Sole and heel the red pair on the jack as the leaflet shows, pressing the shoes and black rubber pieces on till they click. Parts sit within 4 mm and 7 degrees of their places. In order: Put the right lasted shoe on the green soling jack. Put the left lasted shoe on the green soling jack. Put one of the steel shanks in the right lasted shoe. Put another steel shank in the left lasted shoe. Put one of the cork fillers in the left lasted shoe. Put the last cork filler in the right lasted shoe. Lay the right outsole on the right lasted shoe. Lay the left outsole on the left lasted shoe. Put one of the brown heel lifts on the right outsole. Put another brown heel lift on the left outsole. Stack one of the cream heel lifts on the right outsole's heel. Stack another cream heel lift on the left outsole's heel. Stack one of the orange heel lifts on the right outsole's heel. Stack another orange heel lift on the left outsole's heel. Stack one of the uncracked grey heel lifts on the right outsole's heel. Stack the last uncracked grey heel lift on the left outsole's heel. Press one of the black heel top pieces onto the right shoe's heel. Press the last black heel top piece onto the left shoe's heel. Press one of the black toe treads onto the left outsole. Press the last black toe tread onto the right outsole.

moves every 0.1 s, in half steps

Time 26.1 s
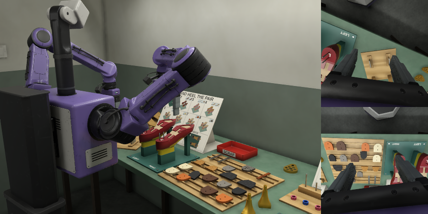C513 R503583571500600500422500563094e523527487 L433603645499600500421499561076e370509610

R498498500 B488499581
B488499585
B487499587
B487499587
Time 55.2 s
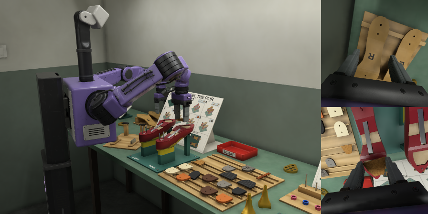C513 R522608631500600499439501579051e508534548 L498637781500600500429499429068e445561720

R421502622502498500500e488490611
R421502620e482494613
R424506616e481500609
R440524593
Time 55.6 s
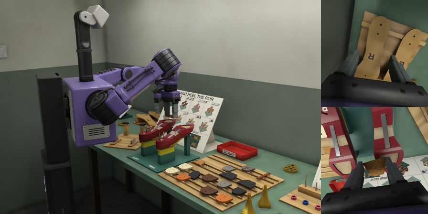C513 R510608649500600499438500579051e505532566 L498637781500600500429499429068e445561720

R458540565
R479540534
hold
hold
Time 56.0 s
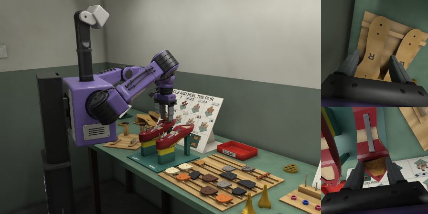C513 R506614655500600500438500579051e504534575 L498637781500600499429499429068e445561720

hold
hold
hold
R502502498493514507500
R500506496489528513500
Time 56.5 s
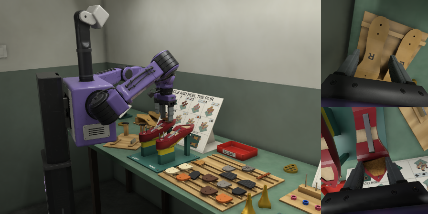C513 R506614655499600500439500579051e504535575 L498637781500600499429499429068e445561720

R500510496489528513500
R502512498
R504510500
R506506503
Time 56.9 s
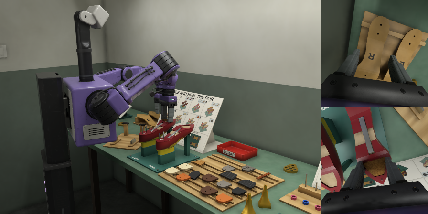C513 R506616655493600495449501586051e504536578 L498637781500600499429499429068e445561720

R508502505500502502500
R507502507
hold
hold
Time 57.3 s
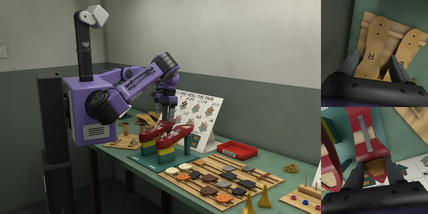C513 R507616656492600495450500586051e504536578 L498637781500600500429499429068e445561720

R504502502
hold
hold
R504502502500500498511
hold
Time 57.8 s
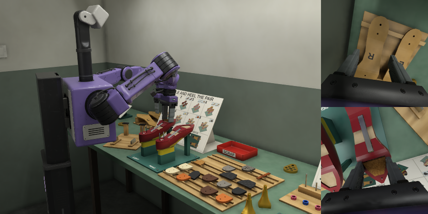C513 R507616656492600495450501586061e504536578 L498636781500600500429499429068e445561720

hold
hold
R502488500
R502466500e497490492
R512444483e498482474
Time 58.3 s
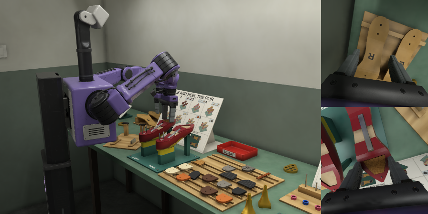C513 R507614656493600495450501586062e504536578 L498637781500600499429499429068e445561720

R526436454502496498500
R545448420502494498500
R559470397502494496500e517484395
R566492383502494496500e522496385
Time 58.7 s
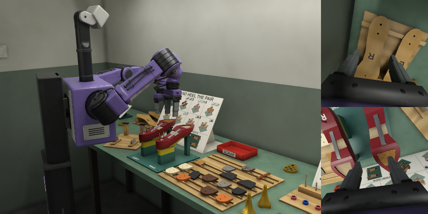C513 R513606647494600496448500585062e505532567 L498637781500600499429499429068e445561720

R569504379502494496500e520506381
R571508378502492496500e514512381
R571508376502492496500e508518382
R571510376502492496500e502524384
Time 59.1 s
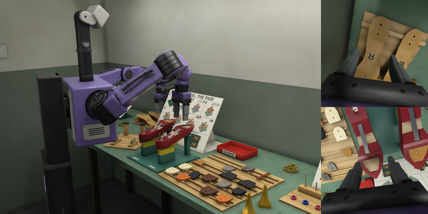C513 R524606628497600498445500583062e508533549 L498637781500600499429499429068e445561720

R569510375502492496500e498528387
R566524381502494496500e495536395
R562544389502494496500e496544407
R552574410e502552428
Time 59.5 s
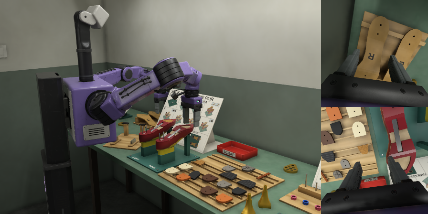C513 R534609609499600500442499581062e507539531 L498637781500600499429499429068e445562720

R538602435500496498500e512558455
R524622460e518556479
R512634477e522556496
R505628488e523550508
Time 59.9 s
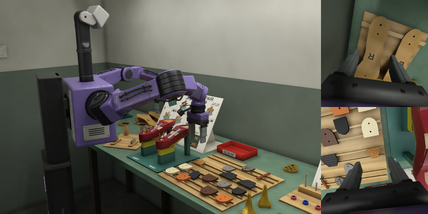C513 R540627601499600500440499580062e509547526 L498637781500600499429499429068e445561720

R503612494e521544512
R500584496
hold
R498522500
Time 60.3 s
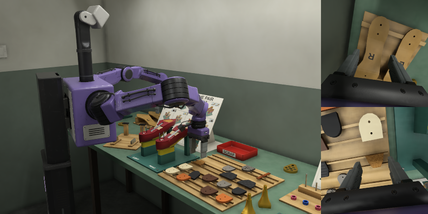C513 R540642600499600500440500580062e512553528 L498637781500600499429499429068e445561720

hold
hold
hold
R500518500
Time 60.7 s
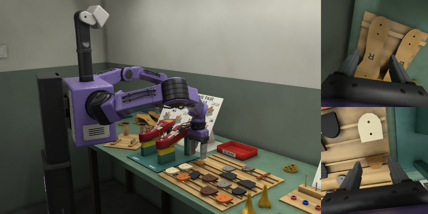C513 R540643600499600500440500580062e512554528 L498637781500600499429499429068e445561720

R500536500
R500550500
R502550500
R500536500
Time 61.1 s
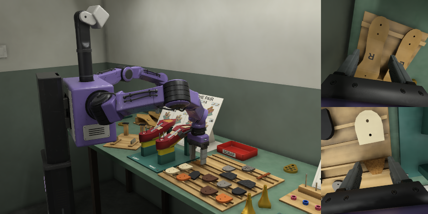C513 R540650600499600500440500580062e514556530 L498637781500600499429499429068e445561720

hold
hold
R500500500
hold
R500500500500500500487
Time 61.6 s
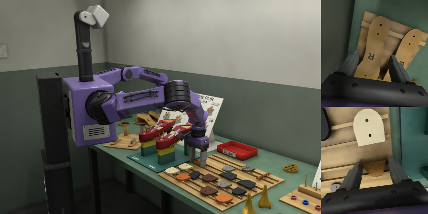C513 R540651600499600500440500580062e514557530 L498637781500600499429499429068e445561720

hold
hold
hold
R500484500500500500496
R500460500e493488487
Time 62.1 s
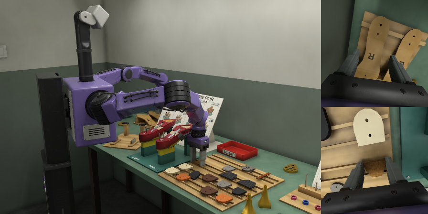C513 R540651600499600500440500580051e514557530 L498637781500600499429499429068e445561720

R500424500e486474479
R500392500e480462476
R498368502e474450476
R495356508e473444486
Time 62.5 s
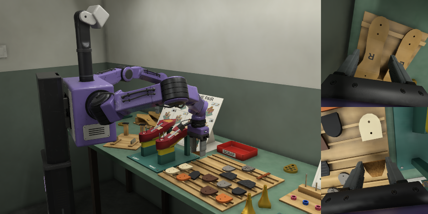C513 R540637600500600501440499580051e511552527 L498637781500600499429499429068e445561720

R490354519e474440498
R485360533e479440514
R475380556500498500500e487442537
R461410585500496500500e497448564
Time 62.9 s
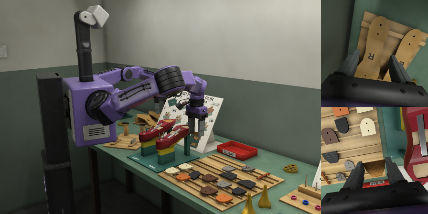C513 R538615604500600501440499580051e508542528 L498637781500600499429499429068e445561720

R448446610e504456589
R443474626500494500500e509466607
R446504616e511484601
R458532589
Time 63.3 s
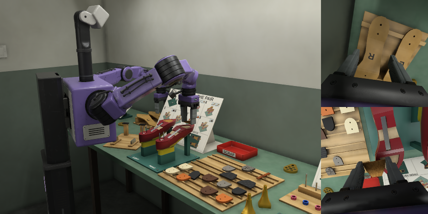C513 R530608622500600500438500578051e509536542 L498637781500600500429499429068e445561720

R473542556
R488534527
hold
hold
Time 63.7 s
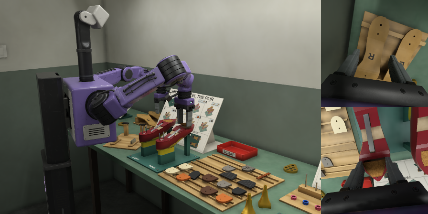C513 R527614629500600500438500578051e510537549 L498637781500600499429499429068e445561720

hold
hold
R498504498493500507500
R494508496487500515500
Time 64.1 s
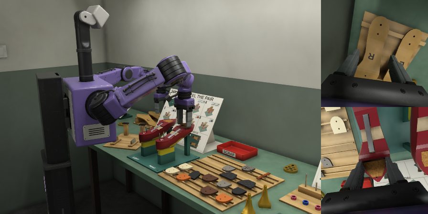C513 R527614629498600499438500578051e510537549 L498637781500600499429499429068e445561720

R494512496
R496512498
R502510500
R504504502
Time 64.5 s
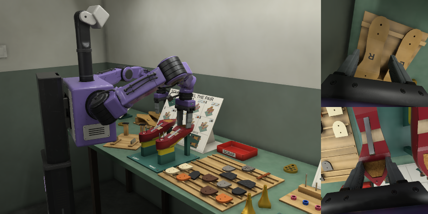C513 R526616628493600495438500578051e511538553 L498637781500600499429499429068e445561720

R506502504
R507502507
hold
R504502502
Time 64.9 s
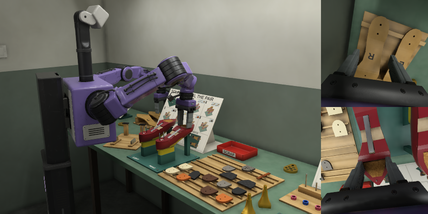C513 R527616629493600495438500578051e511539554 L498637781500600500429499429068e445561720

R504502502500500500500
hold
hold
hold
L502520500
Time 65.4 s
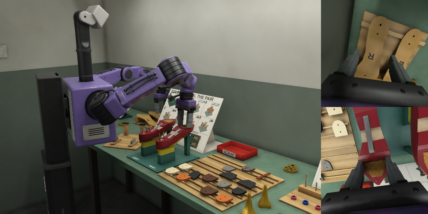C513 R527616629493600494438500578051e511539554 L498636781500600500429500429068e445561720

L502540500502500500500
L502554500
L502556502
L502554502
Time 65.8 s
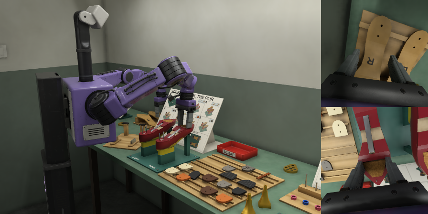C513 R527616629493600494438500578051e511539554 L498644781500600500429500429068e446565720

L502548502
L502534502
L502520502
hold
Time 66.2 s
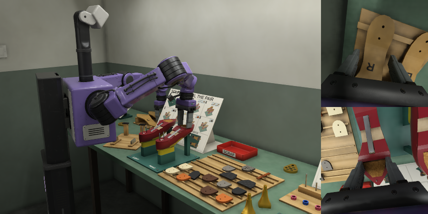C513 R527616629493600494438500578051e511539554 L498649781500600500429500429068e446570720

L500504500
hold
R504502502500500500511 L500500500500500500475
hold
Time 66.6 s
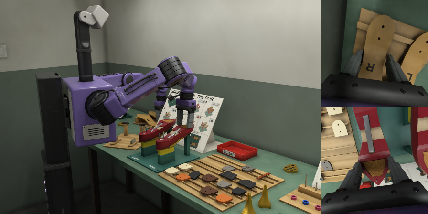C513 R527616629493600494438500578062e511539554 L498649781500600500429500429050e446570720

hold
R502502500
R502498500 L500496500
R502476498 L502474500500500500492
R502456496e493486489 L502450500
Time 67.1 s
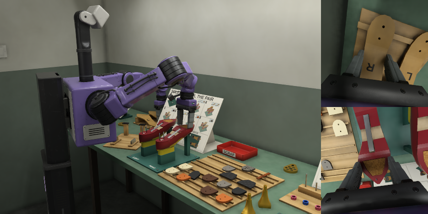C513 R527614629493600494438500578062e511538554 L498648782500600500429500429049e446569720

R500454496 L500448500e489464507
Le481476512
Le476494520
R500496502 Le476504522
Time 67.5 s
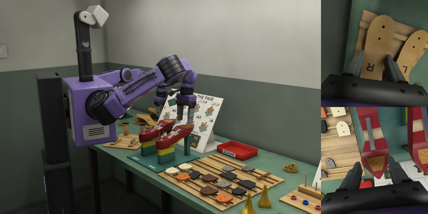C513 R527610629493600494438500578062e510537553 L498642781500600500429500429049e444564721

hold
Le478510518
Le478512518
Le476516520
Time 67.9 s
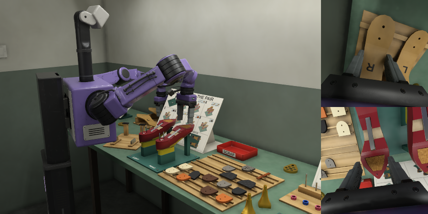C513 R527609629493600494438500578062e510537553 L498642781500600500429500429049e441566724

R500500498500500500504 L500498500
R504490474500500498500 L496468496500500500500e470486518
R511476439 L493424485500502500500e460446517
R517476401502502498500 L485386465500508500500e436412521
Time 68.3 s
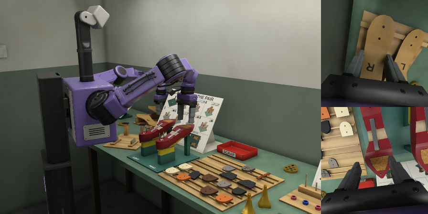C513 R528608624493600494438500578066e509536550 L498637781500600500429500430049e436565727

R519488377502502498500 L475372440500518500500
R520508365502502498500 L465378419500524500500
R522520363502500498500e477532372 L460386408500528500500
R522532363502500498500e475546373 L456396400498528502500
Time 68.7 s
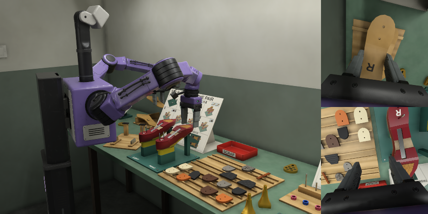C513 R532608604495600496438500579066e506538531 L493617769501600501421501439049e422548729

R522540365502502498500e470556377 L455402392498528502500
R522546365500502496500e464562384 L456418380498532502500
R521552367 L459436370498538502500e418468499
R521556369500500496500 L462460360498542502500e428486502
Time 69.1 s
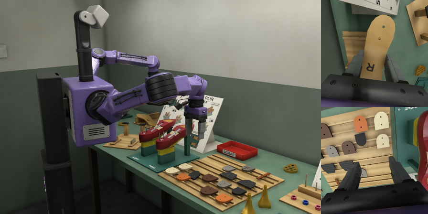C513 R535615583496600498439500579066e501547512 L487605751501600501411501454049e408538729

R521558371 L466480355498544502500e442494501
R521560373502502498500 L469494351498544502500e456496500
R521562371500502498500 L471500349500544502500e468494497
R521564371500502498500 L471502347498544502500e480490494
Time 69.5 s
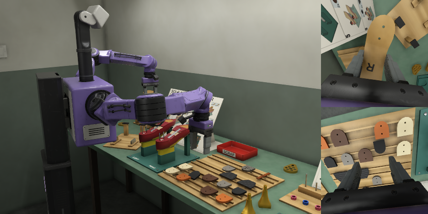C513 R539624563498600499439499580066e492560497 L482603728501600501403501476049e399538729

R521566373500502496500 L473504347498544502500e493486491
R521570375 L477504347498544502500e507478487
R520574379 L485504346498544502500e524472482
R518572389500500498500 L493506347498544502500e542466476
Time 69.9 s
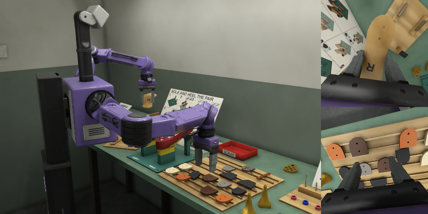C513 R542635544499600500440499580066e482574489 L479603704501600501400501499049e399535727

R516564407 L501506346498544502500e557462469
R510546435 L507506346498544502500e572460462
L513506345498544502500e582460455
R501512484 L519506347498544502500e591462448
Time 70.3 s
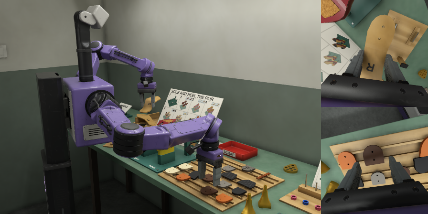C513 R543642534499600500440499580066e475581486 L481603681501600502403500523049e409528722

L523508347498544502500e596460434
L531508348498542502500e601466424
L537508349498542502500e603474419
L543508349496542502500e606488417
